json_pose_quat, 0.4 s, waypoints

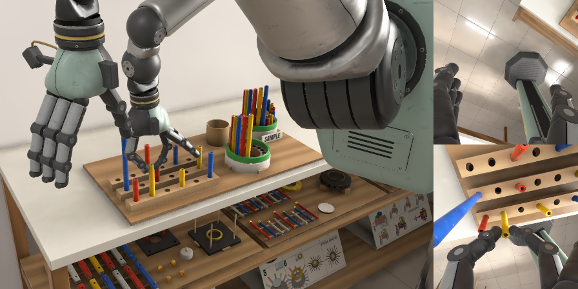R 519 -7 113, -4 -6 -100, -53 -85 7, 8, tips 0 -14 145, 23 101 130, 0 12 146, -23 102 130. L 389 292 323, 0 0 -100, 0 -100 0, 126, tips 0 76 145, 23 -74 147, 0 -74 147, -23 -74 147. Base. Camera -40 701 633, 43 -78 -46, -86 -51 5
{"right": {"position": [0.519, -0.007, 0.113], "rotation": [0.033, 0.961, -0.274, -0.011], "gripper": 0.008, "thumb": [0.000, -0.014, 0.145], "index": [0.023, 0.101, 0.130], "middle": [0.000, 0.012, 0.146], "ring": [-0.023, 0.102, 0.130]}, "left": {"position": [0.389, 0.292, 0.323], "rotation": [0.001, 1.000, 0.000, -0.001], "gripper": 0.126, "thumb": [0.000, 0.076, 0.145], "index": [0.023, -0.074, 0.147], "middle": [0.000, -0.074, 0.147], "ring": [-0.023, -0.074, 0.147]}, "base": [0.000, 0.000, 0.000]}

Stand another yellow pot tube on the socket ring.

{"right": {"position": [0.517, -0.011, 0.138], "gripper": 0.000, "thumb": [0.000, -0.005, 0.141], "index": [0.023, 0.091, 0.138], "middle": [0.000, -0.004, 0.140], "ring": [-0.023, 0.091, 0.139]}, "left": {"rotation": [0.000, 1.000, 0.000, -0.001]}}
